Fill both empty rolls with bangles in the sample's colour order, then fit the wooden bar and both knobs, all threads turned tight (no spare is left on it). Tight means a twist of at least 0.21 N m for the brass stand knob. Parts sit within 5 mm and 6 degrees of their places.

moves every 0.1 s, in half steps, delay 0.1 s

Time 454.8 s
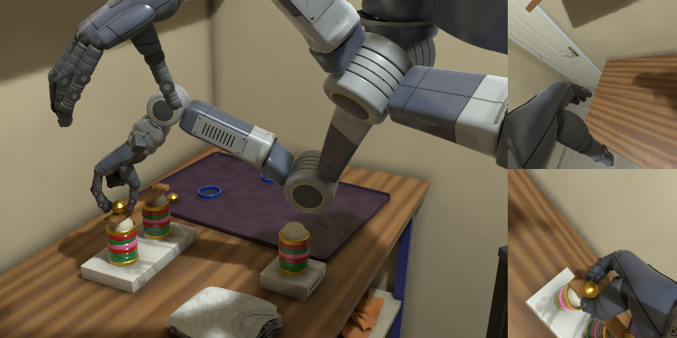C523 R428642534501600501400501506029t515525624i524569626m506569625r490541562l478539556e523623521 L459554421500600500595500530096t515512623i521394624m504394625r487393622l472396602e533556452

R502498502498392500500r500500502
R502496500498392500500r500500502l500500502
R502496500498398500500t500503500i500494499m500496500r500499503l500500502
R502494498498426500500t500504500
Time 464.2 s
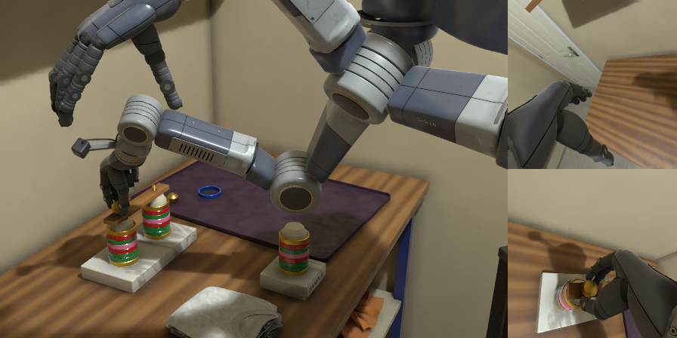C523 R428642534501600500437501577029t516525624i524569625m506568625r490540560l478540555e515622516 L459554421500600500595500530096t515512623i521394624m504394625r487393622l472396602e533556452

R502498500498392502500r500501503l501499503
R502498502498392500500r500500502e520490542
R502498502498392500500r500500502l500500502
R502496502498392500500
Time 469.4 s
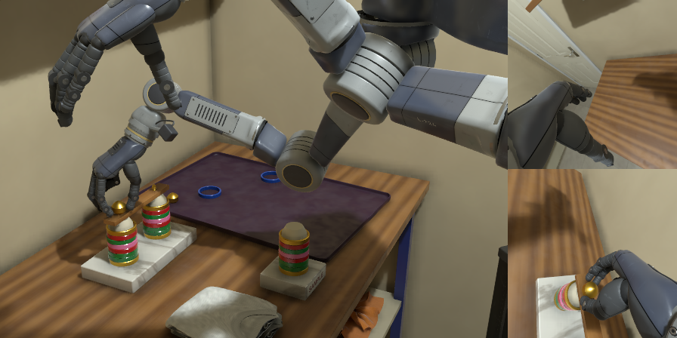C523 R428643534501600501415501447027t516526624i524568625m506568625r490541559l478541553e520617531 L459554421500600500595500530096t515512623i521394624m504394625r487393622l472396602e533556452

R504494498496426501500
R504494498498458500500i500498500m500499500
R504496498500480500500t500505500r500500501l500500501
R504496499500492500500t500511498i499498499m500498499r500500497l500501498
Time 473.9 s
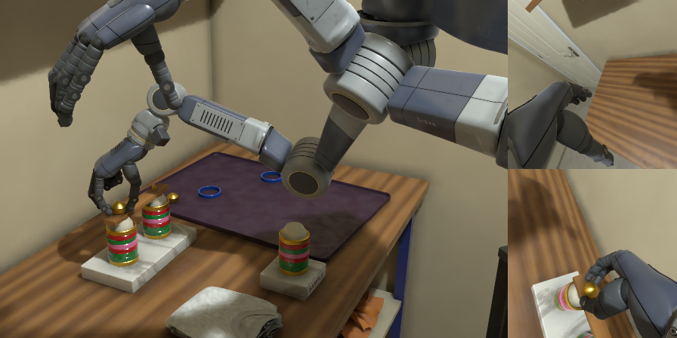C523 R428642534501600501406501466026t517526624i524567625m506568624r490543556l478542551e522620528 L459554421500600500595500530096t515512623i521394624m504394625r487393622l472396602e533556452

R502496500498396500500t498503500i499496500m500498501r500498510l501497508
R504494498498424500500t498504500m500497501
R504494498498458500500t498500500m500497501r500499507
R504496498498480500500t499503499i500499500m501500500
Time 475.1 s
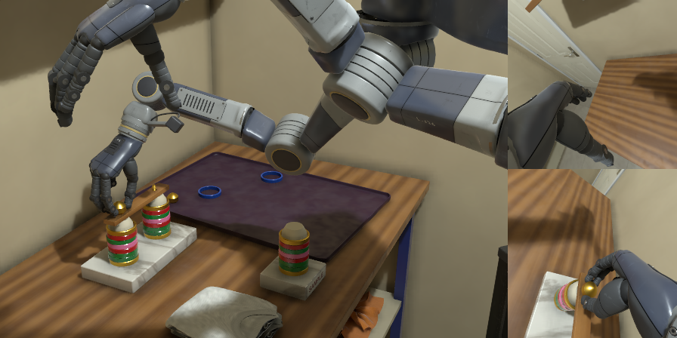C523 R428642534501600500424501435021t515528624i524563625m506565624r490540561l479539555e515611536 L459554421500600500595500530096t515512623i521394624m504394625r487393622l472396602e533556452

R502498498500608500500m500496498r500501497l500501498
R502498498500608500500t502514496i499493498m500494498
R502498498502610500500i499492498l500501499
R502498498502610500500r499501499l500501499e489512465
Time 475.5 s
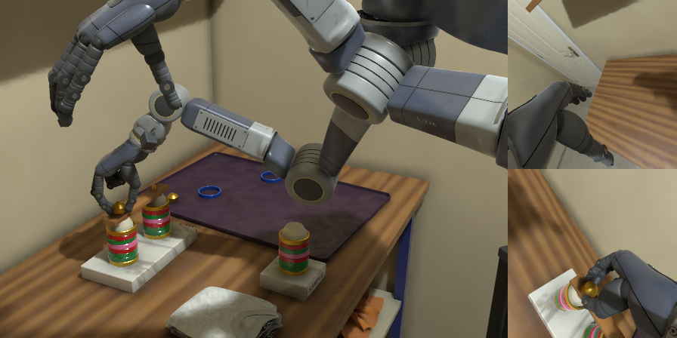C523 R428642534501600499401501511020t515529624i524564625m507565624r490541558l479540552e524622526 L459554421500600500595500530096t515512623i521394624m504394625r487393622l472396602e533556452

R504498498502608502500
R504496498502608500500
R504496498502610500500t503513497m499493498r500501499l500501499
R504498499502610500500e422464478
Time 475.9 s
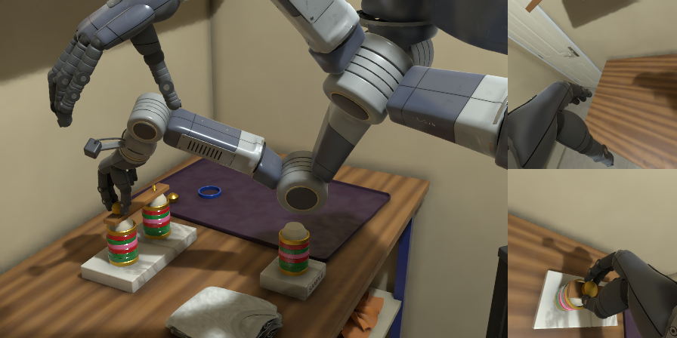C523 R428642534500600499440501580020t515529624i524564625m507566625r490542557l478541551e518623518 L459554421500600500595500530096t515512623i521394624m504394625r487393622l472396602e533556452

R504498499502610500500
R504496499502610498500
R504496498500604498500
R506496497500578500500
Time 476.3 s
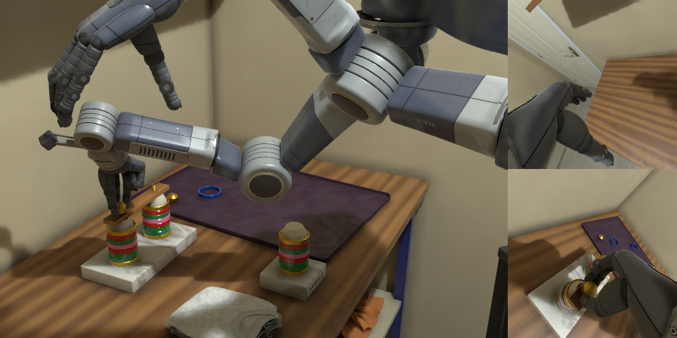C523 R428642534500600500519500598020t516529624i524563625m506565625r490542556l478542551e501613512 L459554421500600500595500530096t515512623i521394624m504394625r487393622l472396602e533556452

R506496497500548500500
R506496497500522500500
hold
hold
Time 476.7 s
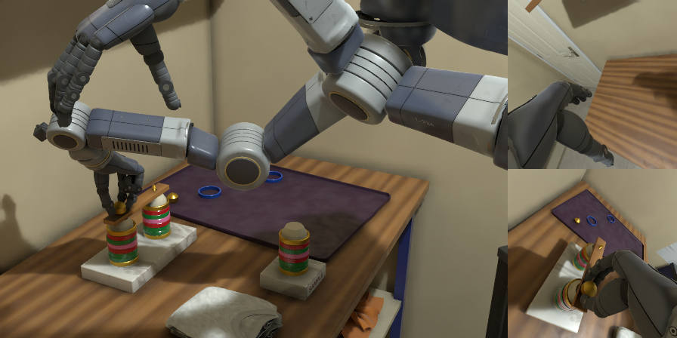C523 R428642534500600500549500587020t517529624i524564626m506565625r490542556l478542551e492605508 L459554421500600500595500530096t515512623i521394624m504394625r487393622l472396602e533556452

hold
R506498497500498500500t500506499i499496499m500498499
R506498497500494500500t500499500i500499500m500499500
R506498497500484500500t500498500i500501500m500501500
R504498498500470500500t500497500i500502500m500503500
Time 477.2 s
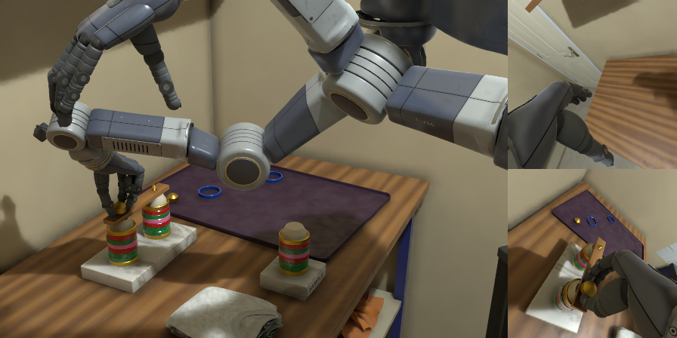C523 R428642534500600500548500588021t517529625i525565626m506565625r490542556l478542551e492605508 L459554421500600500595500530096t515512623i521394624m504394625r487393622l472396602e533556452

R504498499500438500500t500497500i500503500m500504500e544540527
R502498500500410502500
R504500499498398502500m500501500
R504498499500396500500t499499500i499502500m500499500r500499502l500499501
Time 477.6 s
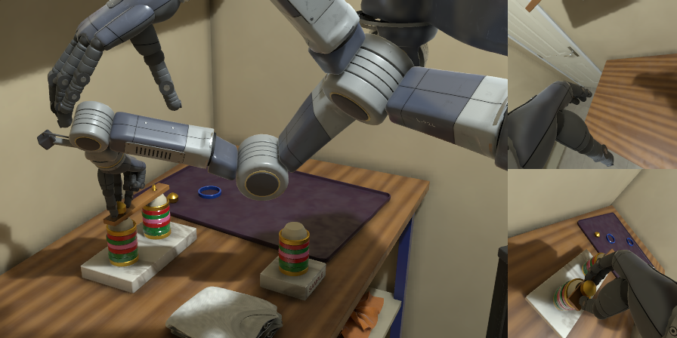C523 R428642534500600500506500600028t517525625i525568626m506569625r490542556l478542551e502614513 L459554420500600500595500530096t515512623i521394624m504394625r487393622l472396602e533556452

R504498498500396500500i499501499r500497503l501497503
R502498498500396500500t498500500m501500500r500499506l501498505e566526526
R502498498500396502500m500501500r500499504
R502498498500402502500t499505500i500496500r500500507l500500506
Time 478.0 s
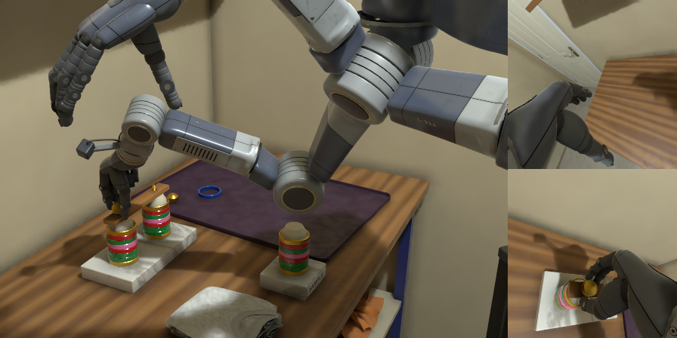C523 R428642534501600500432501574029t516525625i524569625m506568625r490540560l479539554e518623518 L459554421500600500595500530096t515512623i521394624m504394625r487393622l472396602e533556452

R502498500500430502500t499506500
R502496502498460500500i500496500
R504498499498480500500t500502500i500495500
R502498500500492500500i499500500
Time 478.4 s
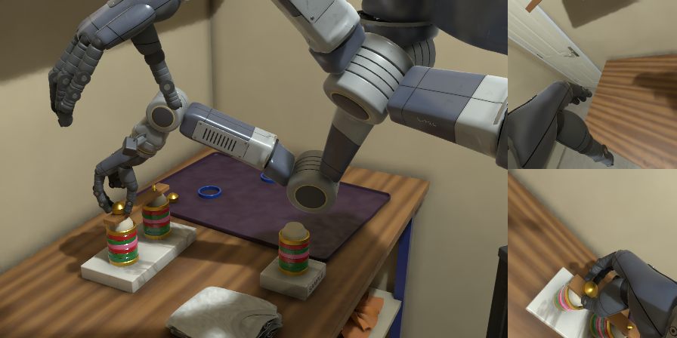C523 R428642534500600500404500528024t515529625i524566625m506569625r490540566l478539559e524623522 L459554421500600500595500530096t515512623i521394624m504394625r487393622l472396602e533556452

R502498500500500500500t501510497i499496499m500496499r500501498l500500499
R504498499500506500500t501517495i499494498m500493498r500500497l501500497
R504498499500514500500r500500497
R502498500500526500500t501517495i499492498m500493498r500500497l501501497
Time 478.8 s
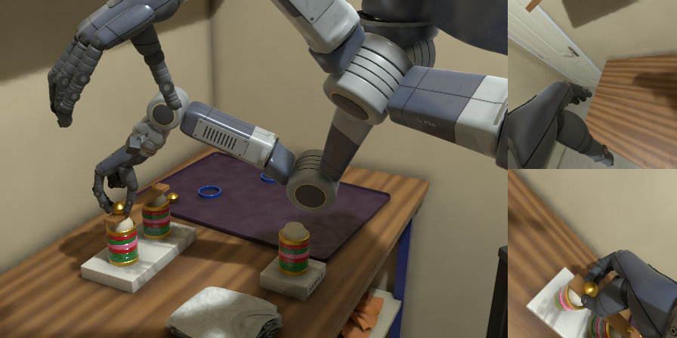C523 R428642534500600500403500526021t516530624i524565625m506567625r490540565l479539558e524624522 L459554420500600500595500530096t515512623i521394624m504394625r487393622l472396602e533556452

R502498500500552500500t501518494i498491497m500492497r500500497l501500498e487498492
R502498500500576500500t502519493r500500497l500500498
R502498502502586500500r500500497l500500498
R504498501502588500500t502518494l500500498
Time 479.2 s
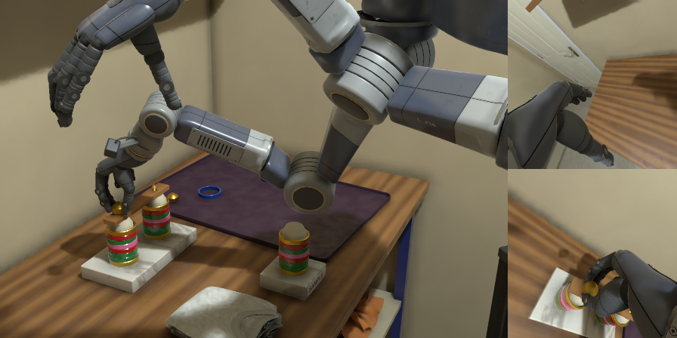C523 R428642534500600499420501560019t515531624i524564625m506568625r490540561l479540555e521623520 L459554421500600500595500530096t515512623i521394624m504394625r487393622l472396602e533556452

R504498501500588500500m499491497r500501497l500501498
R504496501500586500500t504521493i498490497m499490496l500501498
R506496501500586500500t507523492i498489497m499489496e431458483
R506496501500586500500t508524491i497488496m500488496r500501498l500501499
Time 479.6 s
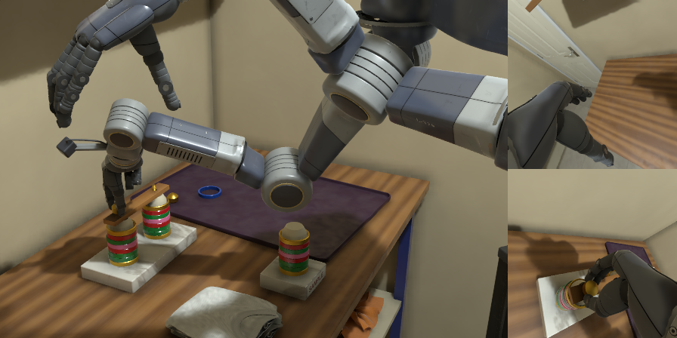C523 R427642534500600500473500596019t511532624i524564625m506567625r490541558l479541552e509619515 L459554420500600500595500530096t515512623i521394624m504394625r487393622l472396602e533556452

R506496501500580498500t510524491l500501499
R508496499500568498500m500489496r499501499
R506496499500554500500t513525491i497487496r499502499
R504496499500540500500
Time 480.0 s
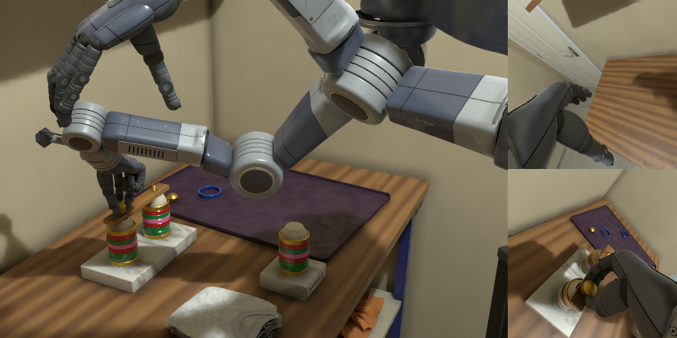C523 R428642534500600500531500595018t509532623i524565625m506565624r490542556l478542551e496609510 L459554421500600500595500530096t515512623i521394624m504394625r487393622l472396602e533556452

R502496500500522500500
Rt514524491i497485495m500497499
hold
Rt515524490i497484494
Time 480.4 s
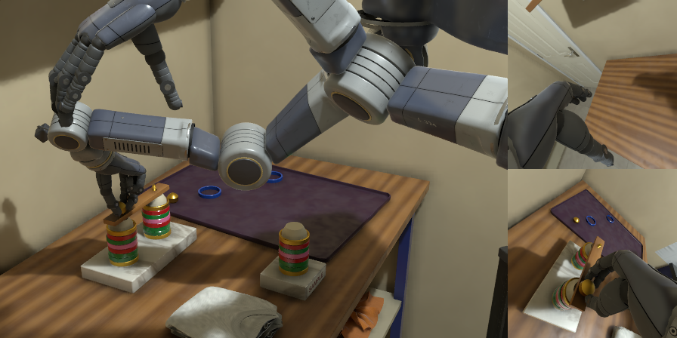C523 R429642534501600500549500587016t509533623i524566625m506561623r490543556l478542551e492605508 L459554420500600500595500530096t515512623i521394624m504394625r487393622l472396602e533556452

Rt512519494i498488496m500498499
R498498502500498502500t504506499i499496499m500499500
R498498502500494502500t499499500i500501500m500501500
R500498502500484502500t499498500i500502500m500502500
R500498500500472500500t500497500i500503500m500503500
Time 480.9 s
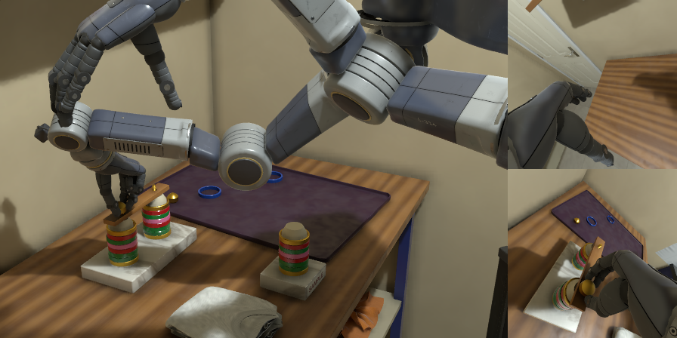C523 R428642534501600500547499588018t509531624i524567626m506563623r490543556l478542551e492606508 L459554421500600500595500530096t515512623i521394624m504394625r487393622l472396602e533556452

R500498500498448500500t501497500i500503500m500503500
R500498500498424500500i500501500m500502500
R504498498500414500500m500501500e565548532
R504498498500418502500
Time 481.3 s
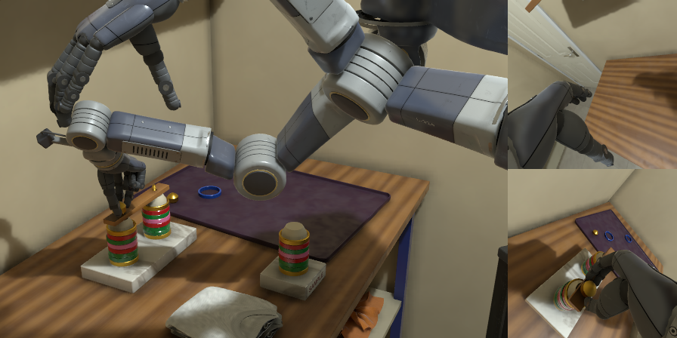C523 R428642534501600500511500599026t509528624i524570625m506566623r490543556l478542551e500613512 L459554421500600500595500530096t515512623i521394624m504394625r487393622l472396602e533556452

R504498498500438502500
R504498498500462500500t502498500r500499502l500499501
R502498498500482500500t503498500m500500501l500500503
R502500498500492500500
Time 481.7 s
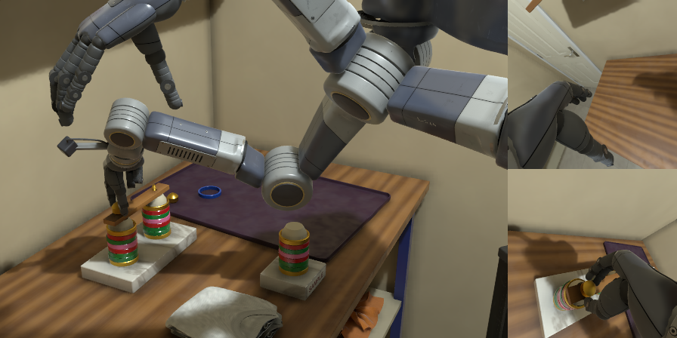C523 R428642534500600500464500593026t510527624i524569625m506567624r490543556l478542551e511620516 L459554421500600500595500530096t515512623i521394624m504394625r487393622l472396602e533556452

Rr500500502l500500502
hold
Rt503503501i499495500m500501501r500498508l501497506
Rt503504501
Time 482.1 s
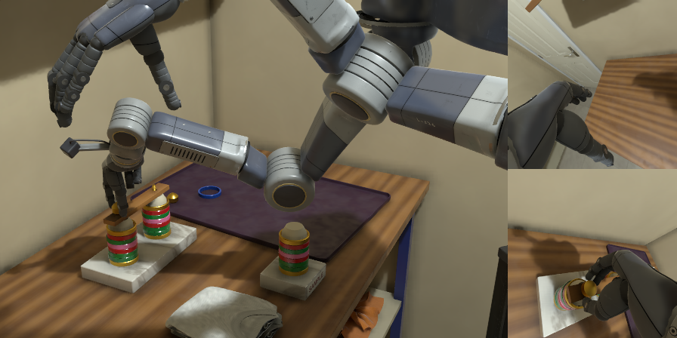C523 R428642534501600500461500592028t512526624i524569625m506567625r490542559l478541554e512620516 L459554421500600500595500530096t515512623i521394624m504394625r487393622l472396602e533556452

Ri500494500
Rt501505500i500499500
Rt501504499i500497499m500498499
Rt502513496i499493498m500494498r500500498l501501498
Rt502520493i498488496m500490496r500500497
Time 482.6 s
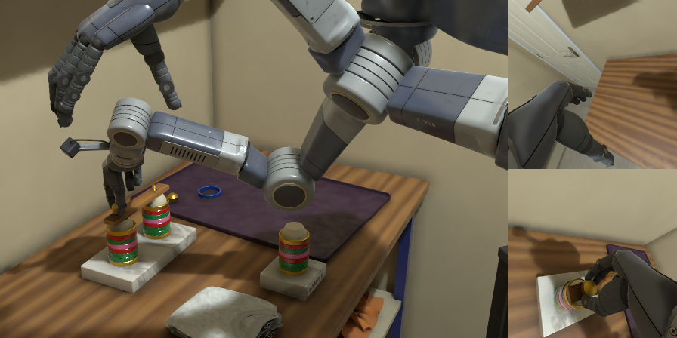C523 R428642534501600500461500592022t515530625i524566626m506568625r490540566l478539560e512620516 L459554421500600500595500530096t515512623i521394624m504394625r487393622l472396602e533556452

Ri498488496m500491497l501501497
Rt502517494m500493497r500500497l501500497
Ri498489497m500493498r500500497
R502496500500502500500l500500498
R502496498500520500500r500500497l500500498
R502496498500538502500
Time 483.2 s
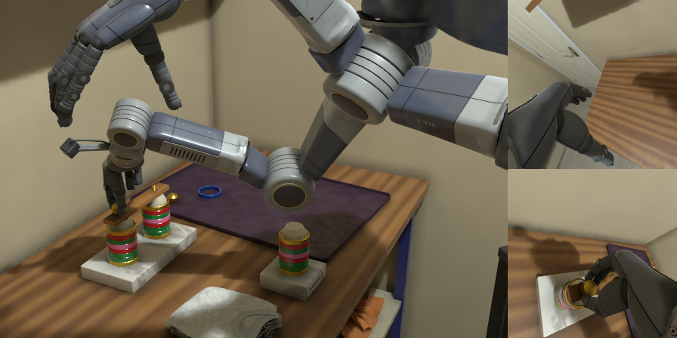C523 R428642534501600500462500592020t515531624i524565625m506566625r490540561l479539555e512620516 L459554421500600500595500530096t515512623i521394624m504394625r487393622l472396602e533556452

R504496499500552502500r500501497l500501498
R504496499500558500500t505519494m500492497l500501498
R504496499500548498500t507521493i498489496m499490496r500501498
R506496499500538500500t510524492i497488496m499488495r500501498l500501498
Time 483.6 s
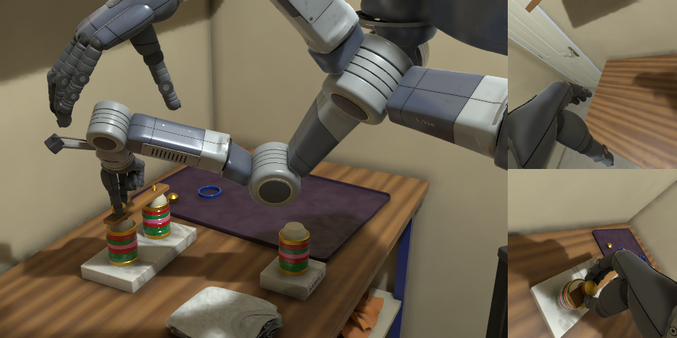C523 R427642534500600500497500600019t510531623i524564625m507566625r490541558l478540553e504616513 L458554421500600500595500530096t515512623i521394624m504394625r487393622l472396602e533556452

R508496499500544500500t511525491i497488496m499487495
R508496499500556500500t513525491r500501499l500501499
R506496497500552500500t514525491i497487496r500502499
R504496498500540500500m500492496
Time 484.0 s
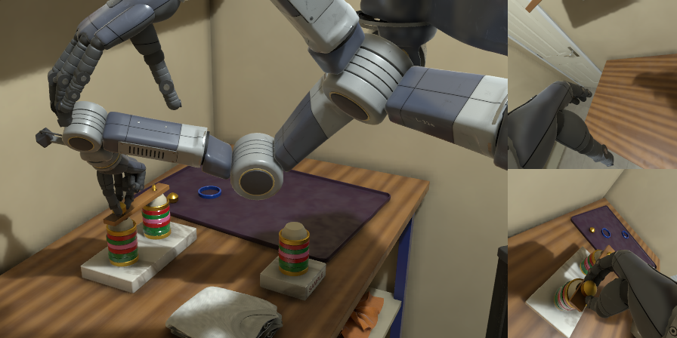C523 R428642534500600500531500595017t508532623i524564625m506564624r490542556l478541551e496610510 L459554421500600500595500530096t515512623i521394624m504394625r487393622l472396602e533556452

R502496498500522500500
R500496500500508500500t515524491i496484495m500494498
hold
Rt516523491i497483494
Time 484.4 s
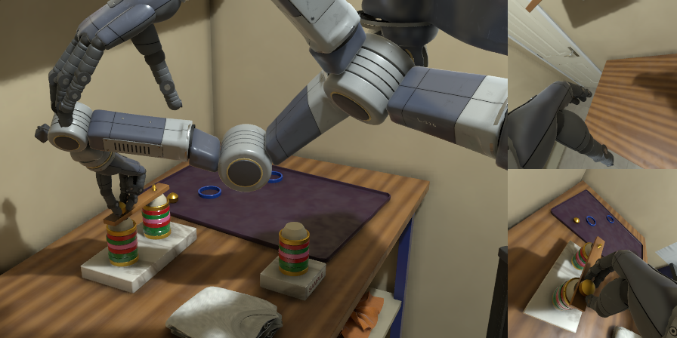C523 R429642534501600500549499587015t509533623i524565626m506561623r490543555l478542551e492606508 L459554421500600500595500530096t515512623i521394624m504394625r487393622l472396602e533556452

Rt512518494i498487496m500496499
Rt504506499i499495499m500499500
Rt499499500i500501500m500501500
Rt500498500i500502500m500503500
Rt501497500i500503500m500504500
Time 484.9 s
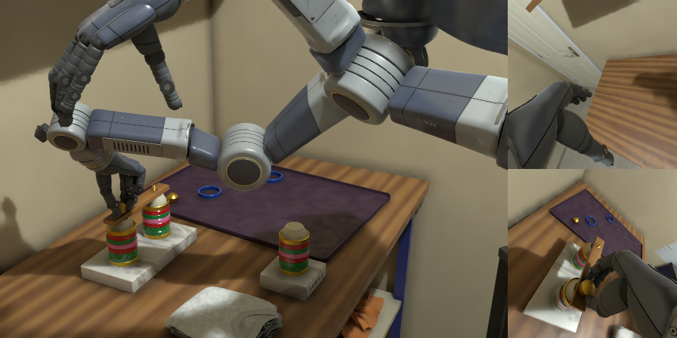C523 R428642534501600500549499587018t508532623i524567626m506562624r490543555l478542551e492605508 L459554421500600500595500530096t515512623i521394624m504394625r487393622l472396602e533556452

Rt502496500i500504500m500504500
Rt504488500i499508499m500512500r500498504l500499504
Rt505488501m500514501r500499503l500499503
Rt504492501m500509501r500498507l501498506
